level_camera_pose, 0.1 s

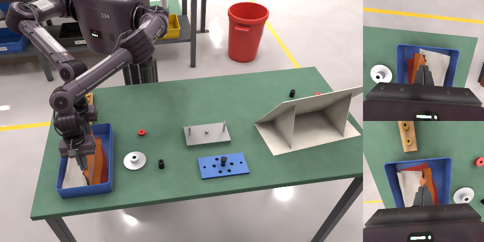R -391 903 829, 0 100 0, 99 0 14, 2. L -367 902 656, 3 99 -14, -99 1 -15, 2. Base. Camera 1872, -1 72 70, 100 1 0
R402726457500600500599500514002 L408726414503599486401501485002 B500500500

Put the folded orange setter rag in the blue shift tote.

R398730457500600500599500514000 L404730413502599486401500486002
